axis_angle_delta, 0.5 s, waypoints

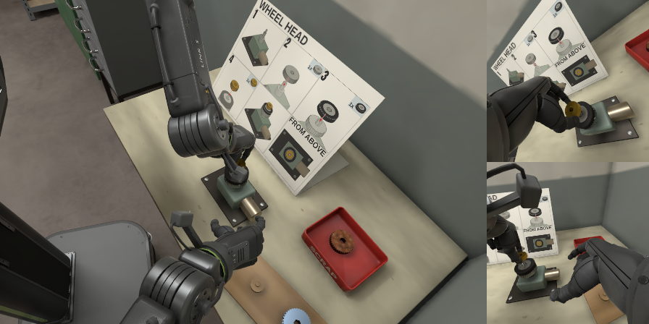R 465 -170 943, 9 70 -71, 99 -13 0, 45, tips 12 -1 105, 13 79 105, 5 36 62, -9 34 55, -18 33 50. L 499 -41 936, 0 0 -100, -81 -59 0, 14, tips 13 -20 104, 13 -57 105, 6 -37 53, -8 -36 47, -18 -35 43. Base. Camera 374 -377 1458, 21 53 -82, 96 -25 9

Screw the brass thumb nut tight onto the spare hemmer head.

right position: 0.0 0.0 0.0; index: 0.0 0.0 0.0; middle: 0.0 0.0 0.0; ring: 0.0 0.0 -0.1; little: 0.0 0.0 0.0
left position: 0.0 0.1 -0.6; rotation: -0.99 0.05 -0.14 0.4; gripper: 0.0; thumb: 0.1 -1.5 -0.4; index: 0.2 1.6 -0.5; ring: 0.0 0.1 0.0; little: 0.0 0.0 0.0
base: 0.0 0.0 0.0
